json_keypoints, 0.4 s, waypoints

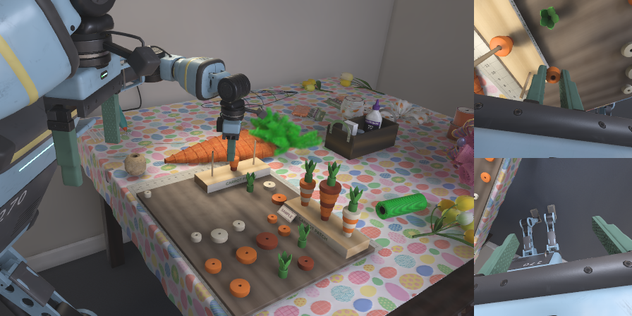R 378 -209 455, 0 0 -100, 0 -100 0, 110. L 484 426 148, 0 -1 -100, 5 -100 1, 20. Base. Camera 610 -663 704, -9 88 -46, 99 12 5
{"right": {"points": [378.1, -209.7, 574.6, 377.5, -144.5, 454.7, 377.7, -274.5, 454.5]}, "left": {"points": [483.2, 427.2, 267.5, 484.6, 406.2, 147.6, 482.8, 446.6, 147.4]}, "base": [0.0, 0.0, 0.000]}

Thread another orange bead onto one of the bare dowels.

{"right": {"points": [377.2, -208.9, 574.3, 377.2, -143.9, 454.3, 377.2, -273.9, 454.3]}, "left": {"points": [440.9, 466.1, 279.8, 440.9, 450.0, 159.9, 440.1, 481.1, 159.8]}, "base": [-0.3, 0.2, 0.000]}
